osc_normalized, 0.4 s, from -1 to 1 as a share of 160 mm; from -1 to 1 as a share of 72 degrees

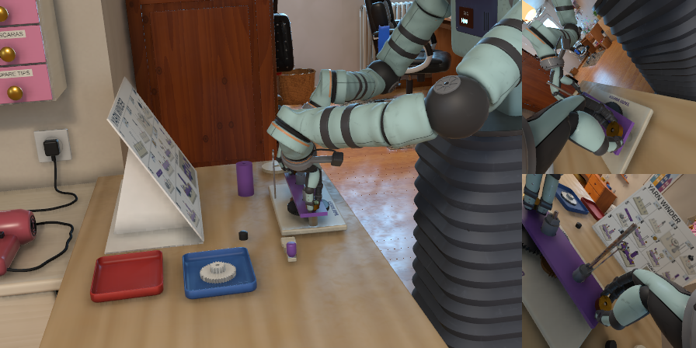R 437 -118 59, 0 -1 -100, 99 17 0, 19, tips 12 24 104, 20 55 106, 5 54 105. L 442 98 59, 0 1 -100, 34 94 1, 18, tips 12 -23 104, 20 -54 105, 5 -54 105. Base. Camera 646 1211 529, -9 -94 -34, -99 11 -6

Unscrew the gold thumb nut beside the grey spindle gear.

[-0.001, 0.002, -0.004, 0.004, 0.005, 0.664, 0.92, 0.000, 0.000, 0.000, 0.000, 0.000, 0.000, 0.000, 0.000, 0.000, -0.003, 0.002, -0.004, 0.003, 0.001, 0.657, 0.91, 0.000, 0.000, 0.000, 0.000, 0.000, 0.000, 0.000, 0.000, 0.000, 0.000, 0.000, 0.000]
